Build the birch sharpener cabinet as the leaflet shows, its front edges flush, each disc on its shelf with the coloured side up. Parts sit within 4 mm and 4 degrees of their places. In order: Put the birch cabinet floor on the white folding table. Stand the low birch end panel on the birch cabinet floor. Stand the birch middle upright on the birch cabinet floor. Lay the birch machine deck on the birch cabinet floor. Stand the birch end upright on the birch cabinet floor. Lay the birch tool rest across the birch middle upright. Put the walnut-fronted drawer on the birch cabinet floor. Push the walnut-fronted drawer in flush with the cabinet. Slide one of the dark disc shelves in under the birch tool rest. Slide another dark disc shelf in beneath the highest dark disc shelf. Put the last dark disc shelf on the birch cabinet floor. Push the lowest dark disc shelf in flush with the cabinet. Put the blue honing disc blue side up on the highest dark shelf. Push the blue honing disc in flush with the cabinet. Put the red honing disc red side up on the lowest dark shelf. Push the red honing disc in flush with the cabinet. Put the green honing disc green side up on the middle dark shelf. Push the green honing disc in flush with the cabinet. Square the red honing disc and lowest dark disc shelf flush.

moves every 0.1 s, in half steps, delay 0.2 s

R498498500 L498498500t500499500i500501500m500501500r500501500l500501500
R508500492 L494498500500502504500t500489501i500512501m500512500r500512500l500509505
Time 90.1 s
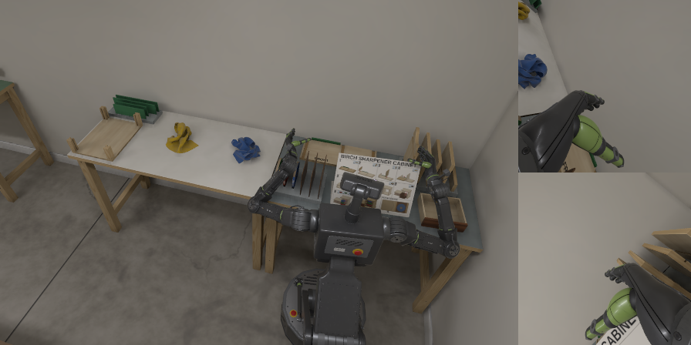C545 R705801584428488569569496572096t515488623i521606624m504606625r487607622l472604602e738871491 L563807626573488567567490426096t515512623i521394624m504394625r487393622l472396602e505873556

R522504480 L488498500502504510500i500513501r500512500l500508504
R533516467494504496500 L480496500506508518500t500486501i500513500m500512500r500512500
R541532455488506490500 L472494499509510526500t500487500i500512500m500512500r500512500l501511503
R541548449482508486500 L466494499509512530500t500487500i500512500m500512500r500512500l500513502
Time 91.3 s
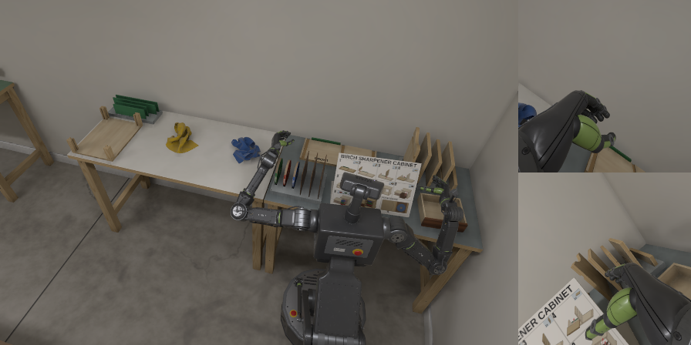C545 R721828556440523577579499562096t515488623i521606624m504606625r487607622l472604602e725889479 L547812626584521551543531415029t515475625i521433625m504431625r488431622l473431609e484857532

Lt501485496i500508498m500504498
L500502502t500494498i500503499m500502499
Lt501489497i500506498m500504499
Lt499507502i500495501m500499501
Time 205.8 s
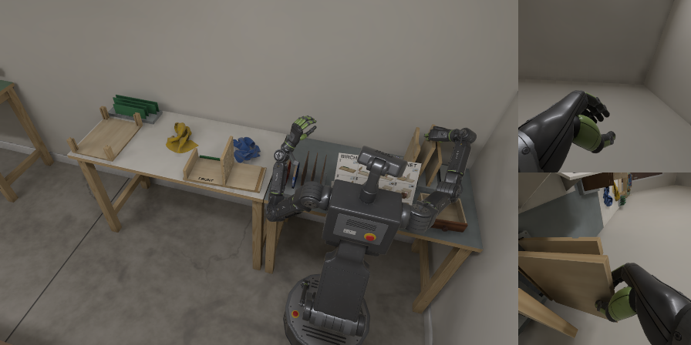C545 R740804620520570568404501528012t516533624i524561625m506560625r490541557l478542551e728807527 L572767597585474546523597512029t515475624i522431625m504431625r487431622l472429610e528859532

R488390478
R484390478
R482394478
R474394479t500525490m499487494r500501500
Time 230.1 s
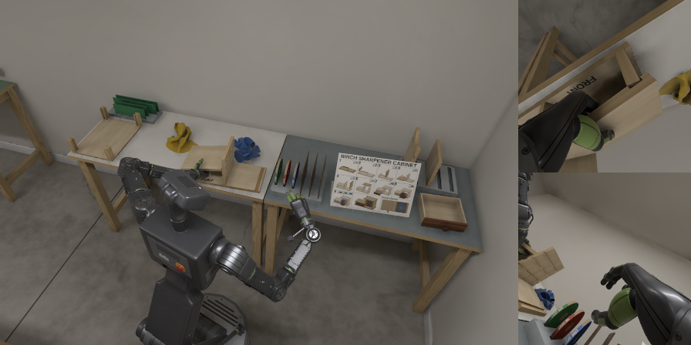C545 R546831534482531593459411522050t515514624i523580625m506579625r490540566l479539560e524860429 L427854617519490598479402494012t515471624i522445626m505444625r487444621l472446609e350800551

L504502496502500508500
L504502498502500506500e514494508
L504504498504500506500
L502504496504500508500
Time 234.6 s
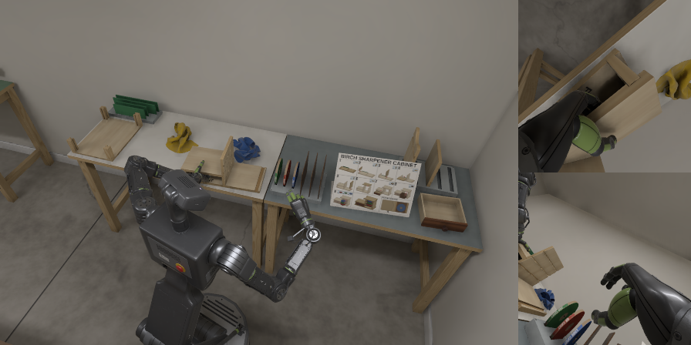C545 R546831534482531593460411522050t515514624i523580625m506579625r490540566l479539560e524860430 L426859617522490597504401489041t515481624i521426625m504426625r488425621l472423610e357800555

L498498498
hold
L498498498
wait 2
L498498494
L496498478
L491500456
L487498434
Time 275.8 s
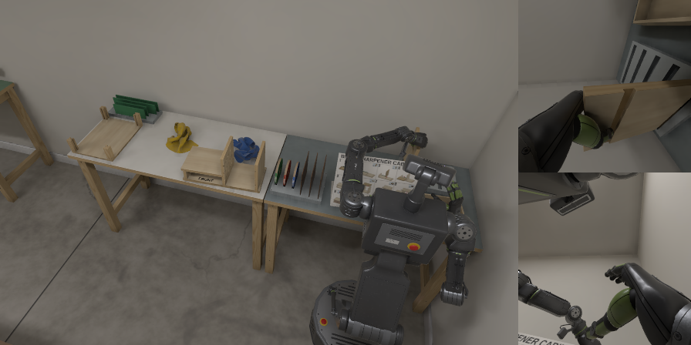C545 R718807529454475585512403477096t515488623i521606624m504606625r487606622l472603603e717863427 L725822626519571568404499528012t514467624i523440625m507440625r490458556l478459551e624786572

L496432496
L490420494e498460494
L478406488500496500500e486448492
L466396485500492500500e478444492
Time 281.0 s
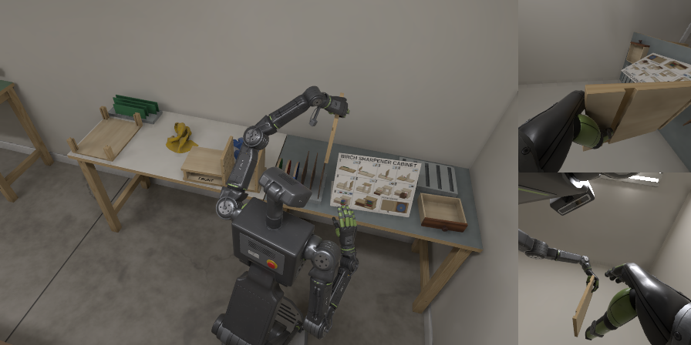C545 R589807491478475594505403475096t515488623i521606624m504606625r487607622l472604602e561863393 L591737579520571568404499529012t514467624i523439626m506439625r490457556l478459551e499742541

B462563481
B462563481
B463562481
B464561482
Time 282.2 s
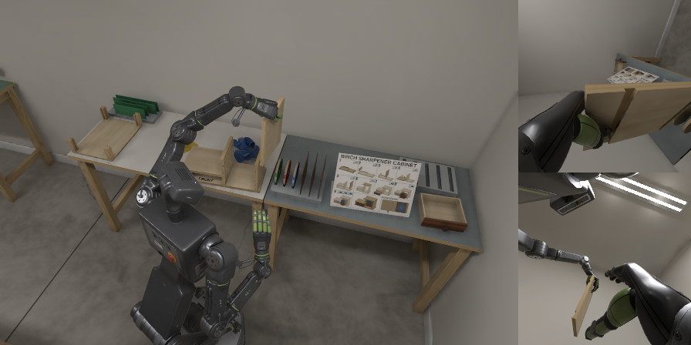C545 R498807485494475597501403475096t515488623i521606624m504606625r487607622l472604602e451863394 L516737571531571563411499545012t514467624i523440626m506439625r490457556l478459551e416742551

L498496498 B473544486
B475541487
B477539488
B479536489
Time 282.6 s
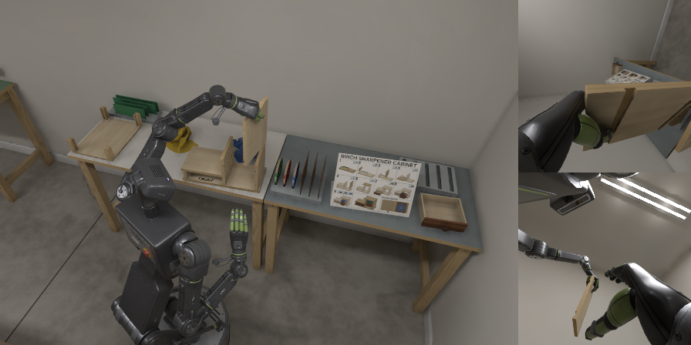C545 R476807486499475597500403475096t515488623i521606624m504606625r487607622l472604602e425863397 L498737572534571562413499549012t514467624i523440626m506439625r490457556l478459551e397742555

B480533490
B482530491
B484526492
B486523493
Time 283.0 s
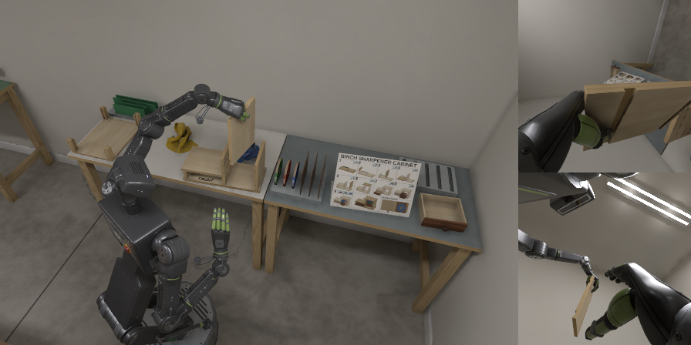C545 R461807487501475597499403475096t515488623i521606624m504606625r487607622l472604602e411863399 L485737572536571561414499551012t514467624i523440626m506439625r490457556l478459551e386742558

B488520494
B490516495
B492512496
B494509497
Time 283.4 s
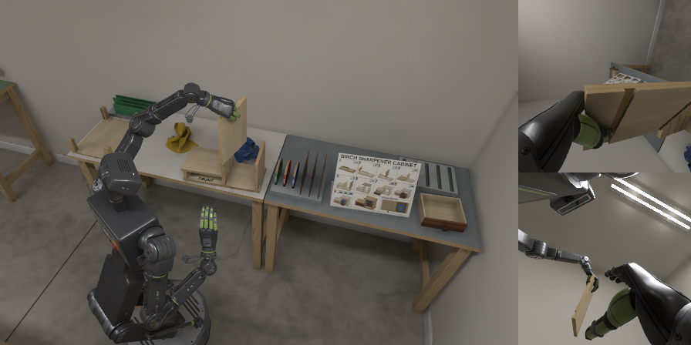C545 R449807488504475597498403475096t515488623i521606624m504606625r487607622l472604602e397863402 L475737573537571560415499553012t514467624i523440626m506439625r490457556l478459551e376742561

B497506498
hold
hold
hold
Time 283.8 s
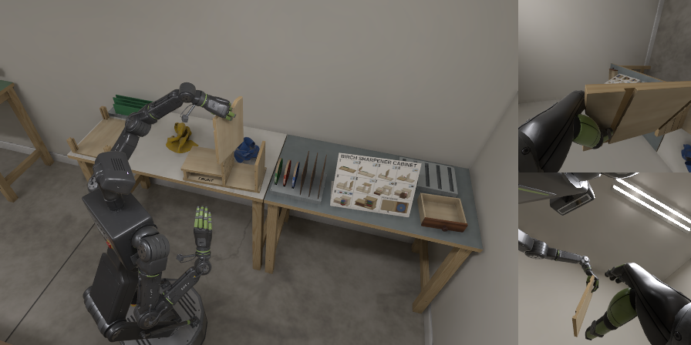C545 R445807489505475597498403475096t515488623i521606624m504606625r487607622l472604602e391863403 L471737573538571560416499554012t514467624i523440626m506439625r490457556l478459551e372742562

hold
hold
hold
hold
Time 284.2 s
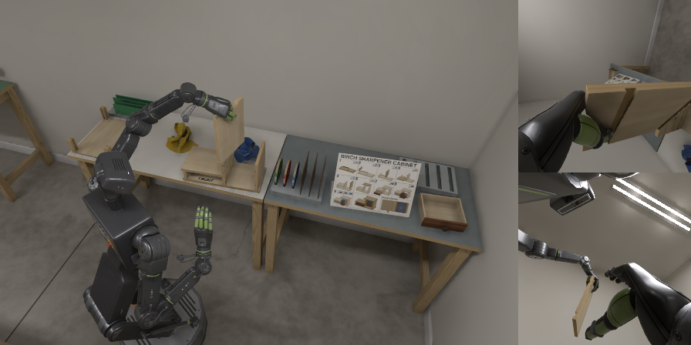C545 R445807489505475597498403475096t515488623i521606624m504606625r487607622l472604602e392863403 L473737573537571560416499554012t514467624i523440626m506439625r490457556l478459551e372742562

hold
hold
hold
hold
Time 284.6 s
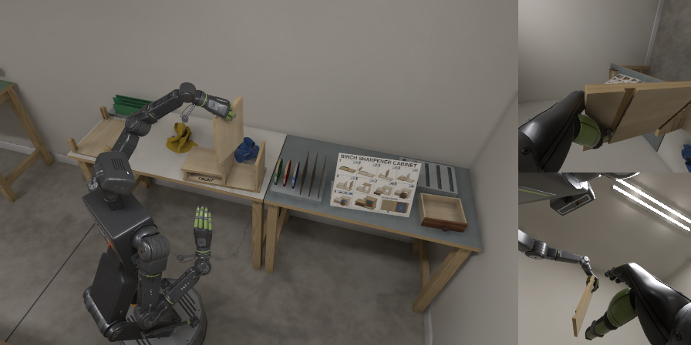C545 R445807489505475597498403475096t515488623i521606624m504606625r487607622l472604602e392863402 L472737573538571560416499554012t514467624i523440626m506439625r490457556l478459551e372742562

hold
hold
hold
R506502502498502492500t500512501i500490501m500493500r500493500l500495503 L502510488t502473489i498515494
R514506506494504486500t500517501i500485501m500488500r500488500l500491505 L508528476
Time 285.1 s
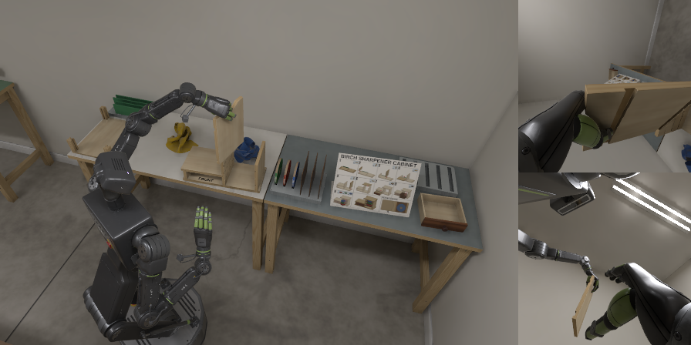C545 R445807489505475597498403475096t515488623i521606624m504606625r487607622l472604602e391863402 L472737573538571560416499554012t514467624i523440626m506439625r490457556l478459551e372742562

R524510510492508478500t500515501i500486500m500488500r500489500l500491504 L517550464500498500500
R526510511489510472500t500513500i500489500m500488500r500489500l501491504 L523564454500496500500
R526510509487512468500t500513500i500488500m500488500r500489500l501492503 L527572447500494500500
R524508508485512466500t500506500i500489500m500488500r500489500l500490502 L527572443e514510498
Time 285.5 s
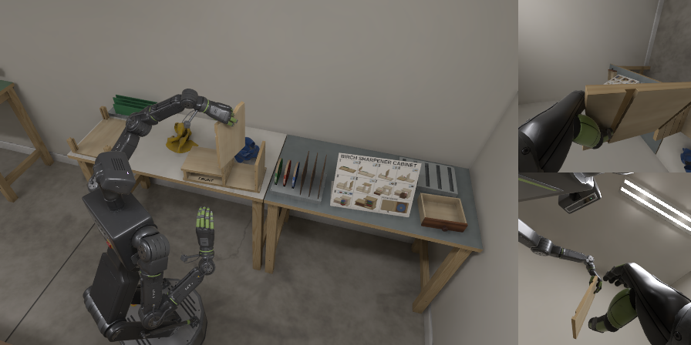C545 R448808490505478597488403479075t515503624i521591625m504595625r487596622l472596607e397864403 L475744569537571560416499554012t514467624i524440626m506439625r490457556l478459551e372744564

R520508508485510466500t500505500i500495500m500489500r500489500l500489501 L525574442500496500500e518508492
R518508510487510468500t500503500i500497500m500495500r500495500l500497500 L525574444500494500500e526512485
R516508510487512468500m500496500r500495500l500497499 L525574446500494498500e532514481
R516508510487512466500t500501500i500498500m500499500 L527574447500494498500e534516479
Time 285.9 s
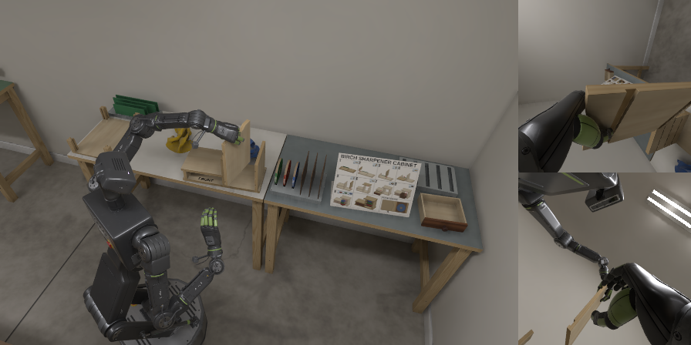C545 R455811492509486599463408490052t515513624i521579625m504581625r487583622l473583610e409864402 L482761557535571561414499550012t514467624i524440626m506439625r490457556l478459551e376746564

R516506508487512466500t501510498i500493499m500496499 L527574447500496500500e537518473
R516506508485512468500t500504500i500497500m500499500l500499500 L527574445500496500500e544530475
R516506508485510468500t500499500i500501500 L525572447500496500500e550552483
R516506508487510466500 L521564452500496500500e550568489
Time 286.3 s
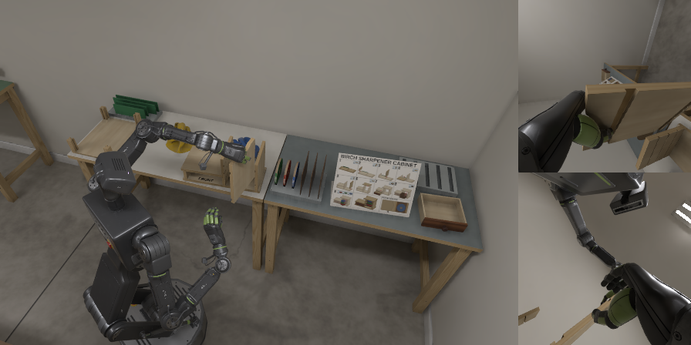C545 R459814495516492598441420503044t515517624i521576625m504577625r487578622l473580609e417863400 L489779545533570563412499547012t514467624i524440626m506439625r490457556l478459551e383750560

R516506510487512466500m500501500 L515550464e540560489
R514506510487512468500 L510532476
R514506510485512468500 L502512488500500498500
R514506508485512466500 L496498496
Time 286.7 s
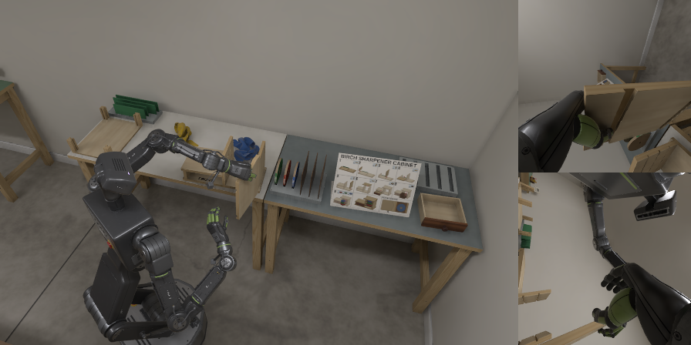C545 R465816497524498597422440518045t515517624i521577625m504577625r487578622l473580609e426859398 L495795534531571564410499544012t514467624i524440626m506439625r490457556l478459551e394763556

R516506508487510466500
R518508510487510468500
R520510512487512468500
R522510512487512466500e524488500
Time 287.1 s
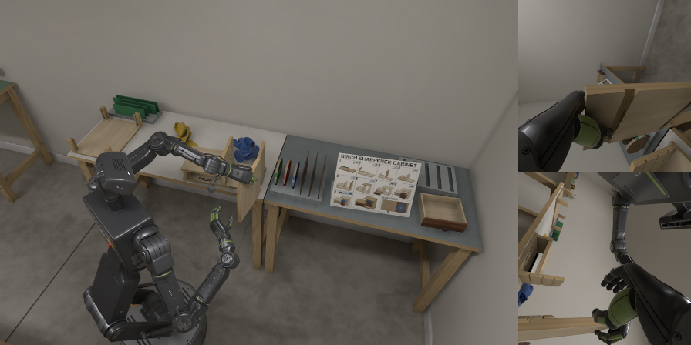C545 R469818498531501595413461529046t515517624i521577625m504577625r487578622l473580609e431856396 L495796533531571564410500544012t514467624i524440626m506439625r490457556l478459551e394764556

R522510512487510468500e524488502
R522510512487510470500
R520508510490508476500
R516506508494506484500
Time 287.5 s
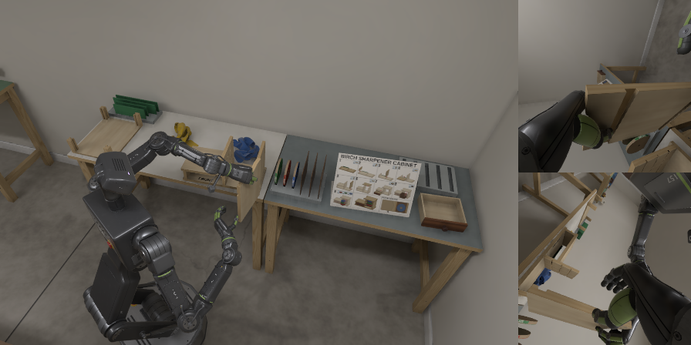C545 R475821501539501592409486539046t515517624i521577625m504577625r487578622l473580609e437853395 L495796533531571564410500544012t514467624i524440626m506439625r490457556l478459551e394764556

R508502504496504492500
hold
hold
hold
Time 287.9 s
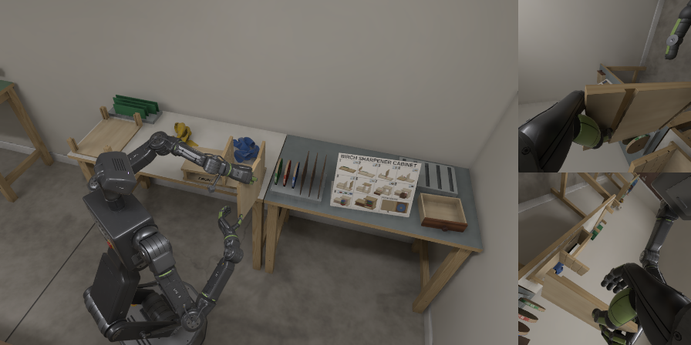C545 R479823502544501590410501544046t515517624i521577625m504577625r487578622l473580609e440851395 L495796533531571564410500544012t514467624i524440626m506439625r490457556l478459551e394763556

hold
R494496502
R492496502 L494494498
R492496502
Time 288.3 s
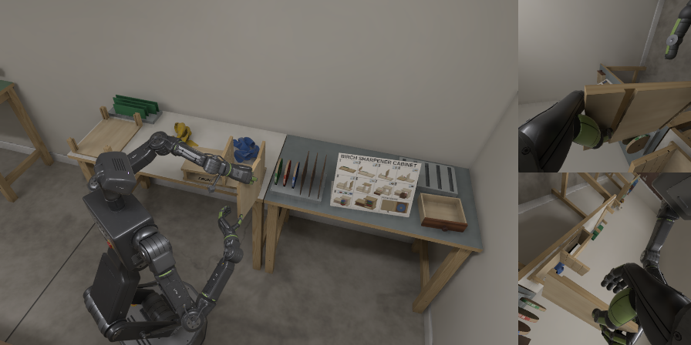C545 R479823502544501590410501544046t515517624i521577625m504577625r487578622l473580609e440851395 L495796533531571564410500544012t514467624i524440626m506439625r490457556l478459551e394763556

hold
hold
R502500520506502500500
R509502542508504502500 L496494500
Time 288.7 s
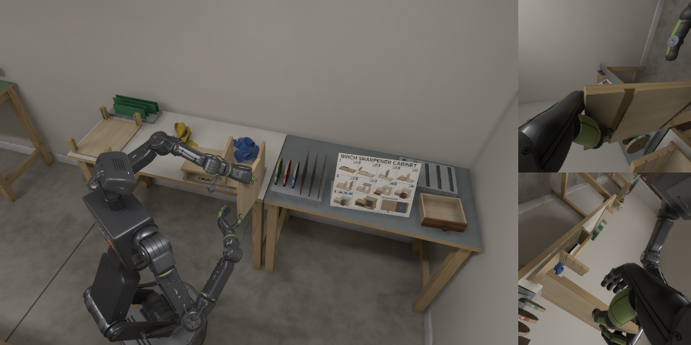C545 R478823503544501590410501544046t515517624i521577625m504577625r487578622l473580609e440851395 L495796533531571564410500544012t514467624i524440626m506439625r490457556l478459551e394763556

R515500552508504504500
R519498552506504502500
R519498548
R519496546
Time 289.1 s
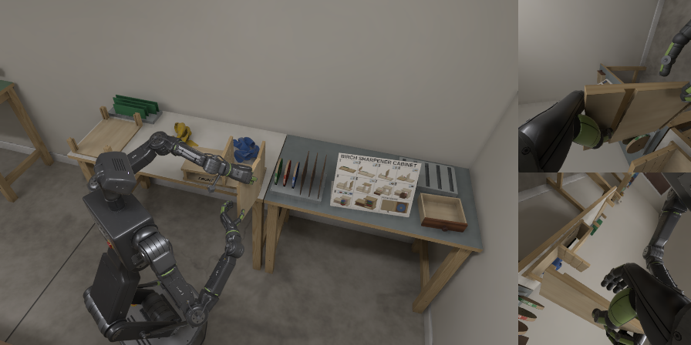C545 R482823513546497588411497546046t515517624i521577625m504577625r487578622l473580609e444854403 L495796533531571564410500544012t514467624i524440626m506439625r490457556l478459551e394763556

R521496544e527504549
R521494544e525504550
R517496542500500502500
R515496536
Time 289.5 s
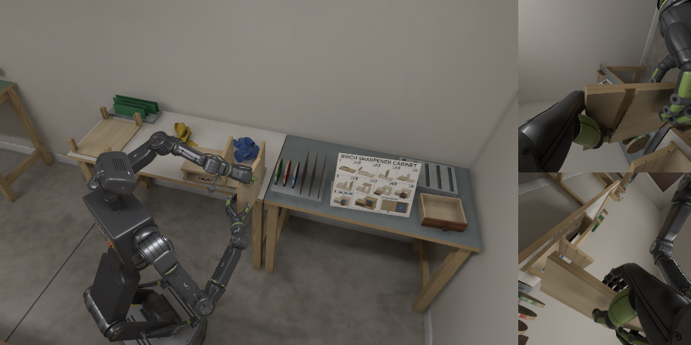C545 R488823523547497588412497547046t515517624i521577625m504577625r487578622l473580609e450854413 L495796533531571564410500544012t514467624i524440626m506439625r490457556l478459551e394763556

R506496520
hold
R496496498
hold
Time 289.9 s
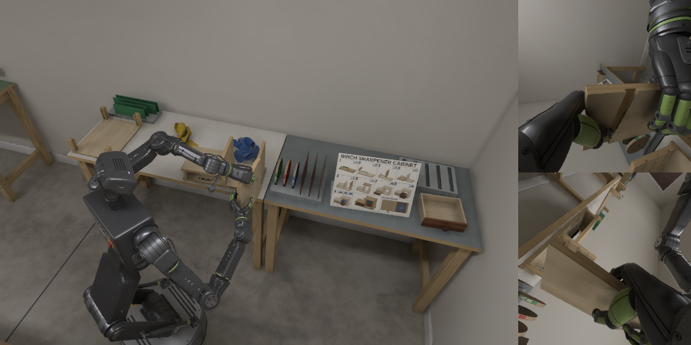C545 R490823529547497588412496546046t515517624i521577625m504577625r487578622l473580609e453854418 L495796533531571564410500544012t514467624i524440626m506439625r490457556l478459551e394763556

hold
hold
Rt500505500i500495500m500495500r500494500l500494500
hold
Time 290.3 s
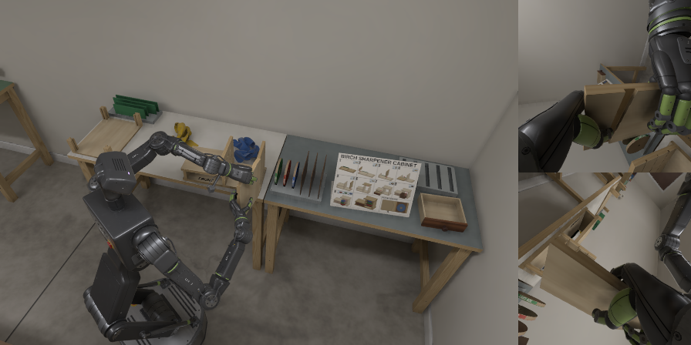C545 R490823528547497588412496547046t515517624i521577625m504577625r487578622l473580609e453854418 L495796533531571564410500544012t514467624i524440626m506439625r490457556l478459551e394763556

Rm500495500r500494500l500495500
Rt500504500i500496500m500495500r500494500l500495500
Ri500496500m500495500r500494500l500495500
Rt500503500i500496500m500495500r500494500l500495500
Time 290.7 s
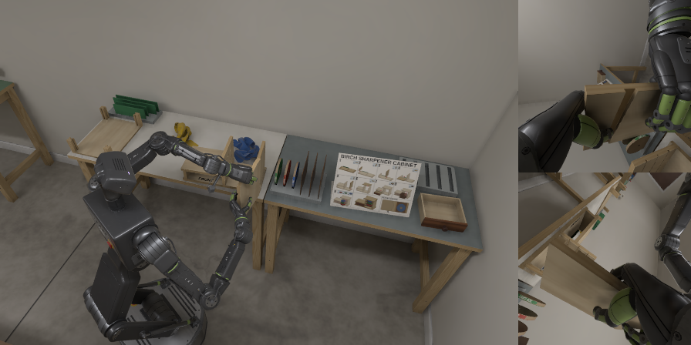C545 R490823528547497588412496547035t515522624i521571625m504571625r487571622l472573609e453854418 L495796533531571564410500544012t514467624i524440626m506439625r490457556l478459551e394763556

Rt500504500i500496500m500495500r500494500l500495500
Ri500496500m500495500r500494500l500495500
Rt500504500i500496500m500495500r500494500l500495500
Rt500504500i500496500m500495500r500494500l500495500
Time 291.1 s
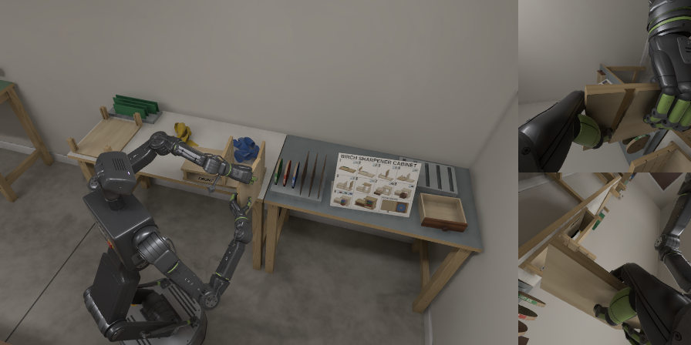C545 R490823528547497588412496547025t515526624i521566625m504565625r487563622l472566609e453854418 L495796533531571564410500544012t514467624i524440626m506439625r490457556l478459551e394763556

Rt500504500i500496500m500495500r500494499l500495500
Rt500502500i500496500m500495500r500498499l500495500
Rt500499500i500495500m500495500l500495500
Ri500495500m499500500l500495500
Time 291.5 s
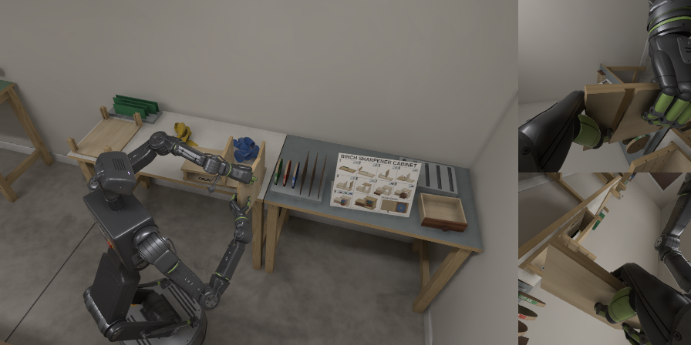C545 R490823528547497588412496547018t515528625i521562625m504560625r487559622l472561609e453854418 L495796533531571564410500544012t514467624i524440626m506439625r490457556l478459551e394763556

Ri500495500m500501500l500495500
Ri500495500l501500500
Rt500504500i500499500m500499500l501499500
Rt501518495i500494497m500495498r501499500l501498499 Lt503473489i497516494
